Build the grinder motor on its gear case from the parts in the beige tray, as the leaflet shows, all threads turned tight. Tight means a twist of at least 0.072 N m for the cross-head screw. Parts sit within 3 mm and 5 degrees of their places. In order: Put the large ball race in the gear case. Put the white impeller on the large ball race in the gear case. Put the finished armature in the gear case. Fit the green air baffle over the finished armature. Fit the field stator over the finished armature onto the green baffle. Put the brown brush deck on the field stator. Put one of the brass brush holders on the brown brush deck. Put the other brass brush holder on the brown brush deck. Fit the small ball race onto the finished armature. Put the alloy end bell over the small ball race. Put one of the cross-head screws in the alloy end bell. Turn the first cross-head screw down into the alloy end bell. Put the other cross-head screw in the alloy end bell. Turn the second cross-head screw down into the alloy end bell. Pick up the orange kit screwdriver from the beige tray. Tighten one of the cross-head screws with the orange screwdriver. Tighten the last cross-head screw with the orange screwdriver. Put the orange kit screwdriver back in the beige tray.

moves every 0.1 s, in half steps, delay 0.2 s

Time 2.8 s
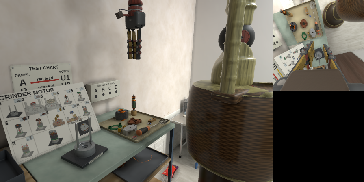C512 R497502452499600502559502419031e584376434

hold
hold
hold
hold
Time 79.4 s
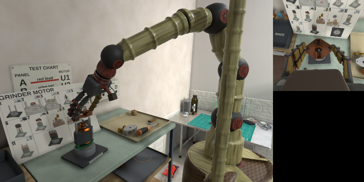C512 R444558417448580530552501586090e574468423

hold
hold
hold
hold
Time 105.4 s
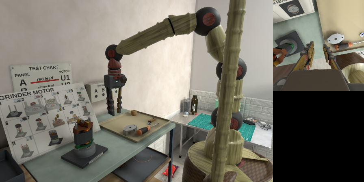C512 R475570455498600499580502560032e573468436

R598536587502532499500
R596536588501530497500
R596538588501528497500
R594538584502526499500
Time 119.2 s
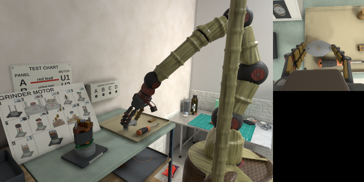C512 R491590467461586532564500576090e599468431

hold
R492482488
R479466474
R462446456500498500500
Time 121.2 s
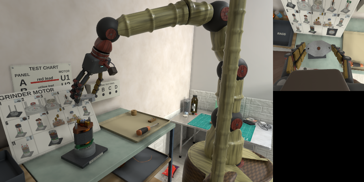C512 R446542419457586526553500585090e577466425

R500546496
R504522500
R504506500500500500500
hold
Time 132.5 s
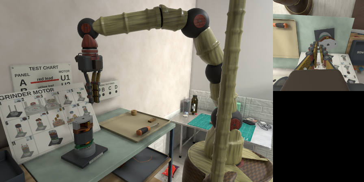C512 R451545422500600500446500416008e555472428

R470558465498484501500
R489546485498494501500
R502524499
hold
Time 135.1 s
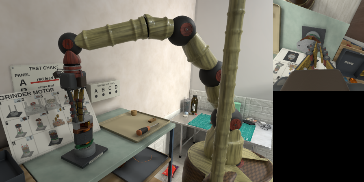C512 R440561409499600500465499407008e543479423

R504498498500548500500
R501498497500594500500
R500498496499616498500
R498498496499618498500
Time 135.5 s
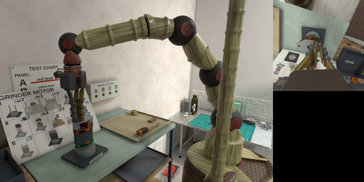C512 R440561409499600500454499411008e544479423

R499498498500620500500
R499498498500620500500
R500498500500618500500
R499498503500618500500
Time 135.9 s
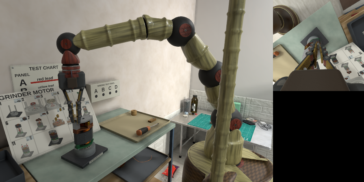C512 R438561408499600499403499476008e542480423

R499498503500618500500
R502498504500618500500
R503498505500620500500
R503498505499620498500
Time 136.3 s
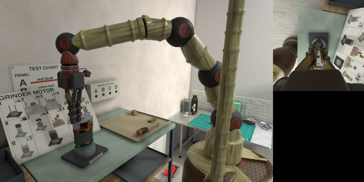C512 R437561408499600499418500557008e541480423

R504498505499618498500
R507498506500618500500
R507498506500618500500
R509498505499618498500
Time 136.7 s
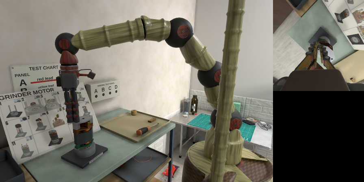C512 R436561410499600499490501599008e541481423

R509498505499618498500
R510498502499618498500
R510498502500618500500
R511498499500620500500
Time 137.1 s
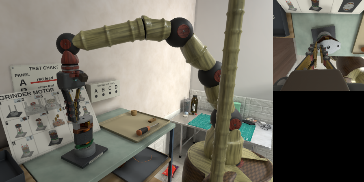C512 R437561411499600499568501573008e541481423

R511498499499620498500
R510498498499618498500
R510498498500618500500
R509498496500618500500
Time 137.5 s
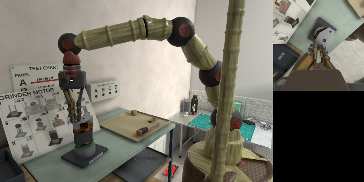C512 R438561411499600500600501496008e542480424

R508498494500618500500
R508498494500610500500
R505498496498570501500
R504496498498528501500
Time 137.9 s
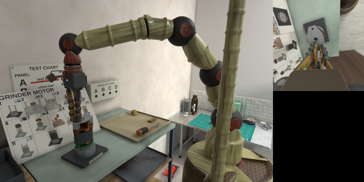C512 R439561411499600500563500422008e543480423

hold
hold
R504496500500498500510
R504496498500500500508
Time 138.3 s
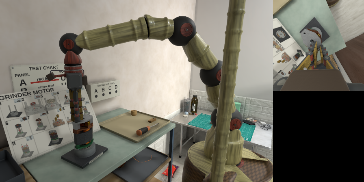C512 R440561410499600499535500406008e544479423

R504496498500500500500
hold
R503498501
hold
R503496501500492500500
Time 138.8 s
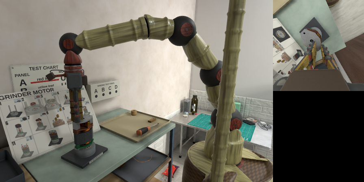C512 R440561410499600499535500406016e544479423

R504496503500450500500
R500494504500406500500
R498494505500382500500
R497494504500376500500
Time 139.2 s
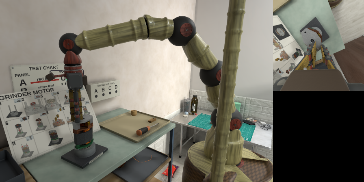C512 R440561410499600499548500412016e543480424

R499494503500376500500
R498494501500376500500
R497496499500376500500
R496496497500376500500
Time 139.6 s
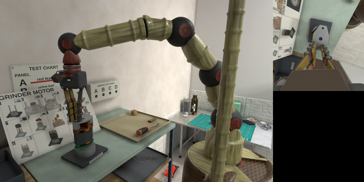C512 R439561411500600499595500470016e542480424

R496496497500376500500
R498496496498376501500
R500496496498376501500
R501496493501378502500
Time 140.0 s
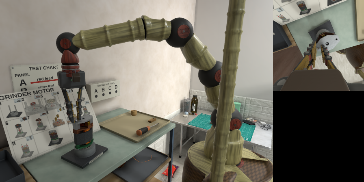C512 R437560411500600500577500564016e541481423

R503496492501378502500
R503496492500376500500
R504496494500376500500
R506496495500376500500
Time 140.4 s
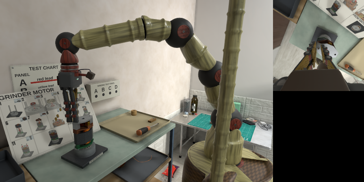C512 R437560410499600499498501600016e541481423

R509496496500376500500
R509496496500376500500
R510496498501376502500e494496496
R510496498501376502500
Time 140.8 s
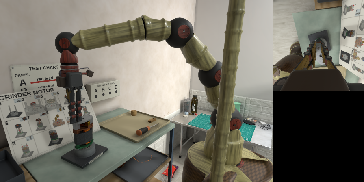C512 R437560409499600499428500569016e541481423

R511494499500376500500
R510496502500376500500
R508496503500378500500
R509496505500378500500
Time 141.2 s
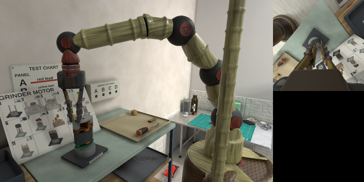C512 R439560408499600500403499476016e542479423

R509498505500376500500
R505498506500384500484
R504498503500426500500
R503496501500472500500
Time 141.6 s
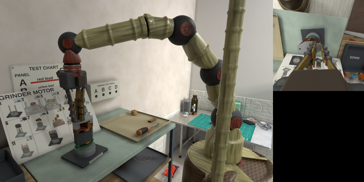C512 R440560409499600499458499409016e543479423

hold
hold
hold
hold
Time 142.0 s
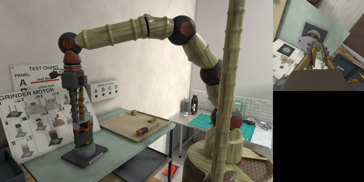C512 R440560409500600500489500401014e543479423

hold
R504496500500508500500
R503496496500548500500
R502496495500594500500
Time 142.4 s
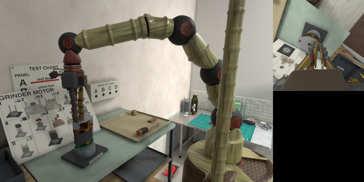C512 R440560410500600500489500401008e543479423

R500496496501618502500
R500496496501624502500
R498496496500624500500
R497496499498624501500
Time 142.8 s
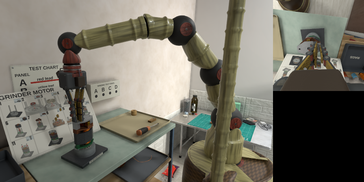C512 R439560409499600500438499421008e543479423

R497496499498624501500
R498496501500624500500
R499496503500624500500
R500496504500624500500
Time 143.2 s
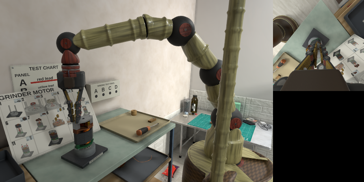C512 R438560408499600499400499499008e542480423

R500498504500624500500
R501498506500624500500
R503498507500624500500
R505498506499624498500
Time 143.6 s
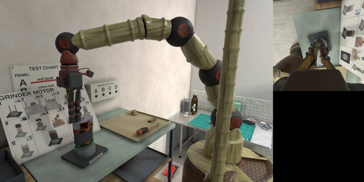C512 R437560409499600499437500578008e541480423

R505498506499624498500
R507498506499624498500
R509498505500624500500
R511498504500624500500
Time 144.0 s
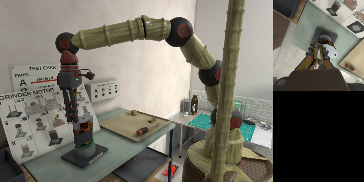C512 R436560410499600499521501598008e541480423

R511498504499624498500
R512498501499624498500
R511498499499622498500
R513498499500622500500
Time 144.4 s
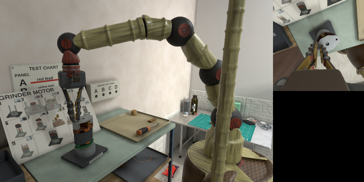C512 R437561411499600499590502544008e542480424

R512498497500624500500
R511498495499624498500
R508498494499624498500
R508498494499616498500
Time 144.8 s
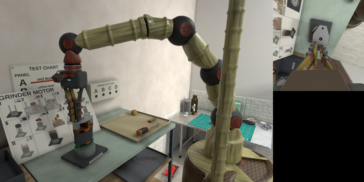C512 R439561411498600499591501458008e543479424

R506498495500574500500
R504498498500528500500
hold
hold
